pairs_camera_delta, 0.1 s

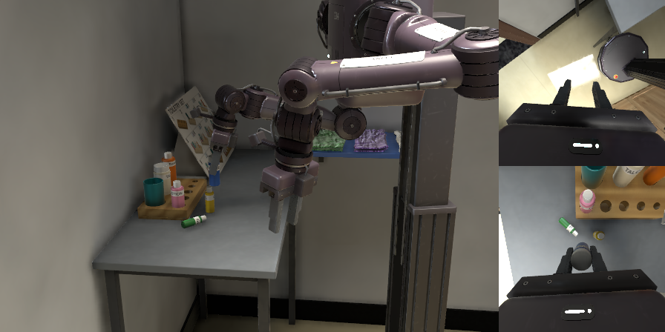R -102 6 1637, -23 92 33, 6 -32 94, 31. L 66 107 1098, -10 90 43, 71 -24 66, 41. Base. Camera 688, -2 -95 -32

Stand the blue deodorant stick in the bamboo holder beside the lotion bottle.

R: position x=-20 y=-11 z=+31 rotation rx=+0.1 ry=+2.4 rz=+0.7 grip=-6 | L: position x=+0 y=+0 z=+0 | base forward=+0 left=+0 turn_left=+0.0
